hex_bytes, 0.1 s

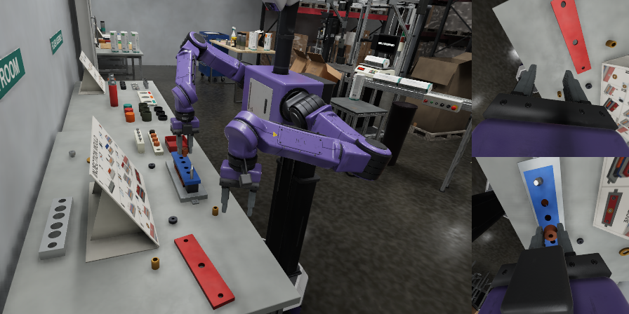R -153 488 1031, 0 100 0, -93 0 -38, 27. L 40 456 641, 0 100 0, -99 0 12, 54. Base. Camera 635, 3 44 90, 100 -8 0

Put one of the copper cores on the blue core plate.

83F7F1865800800800FED8008008008008008006D7800800800
